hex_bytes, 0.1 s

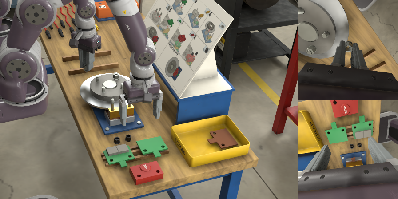R 23 909 1153, 0 100 0, -93 0 -36, 94. L -168 952 1489, 0 100 -1, -85 1 53, 18. Base. Camera 1070, 3 59 81, 100 -6 0

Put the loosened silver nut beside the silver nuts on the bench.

7FC8007FF8008008000107DC8928D98037FFA40FEB800800800
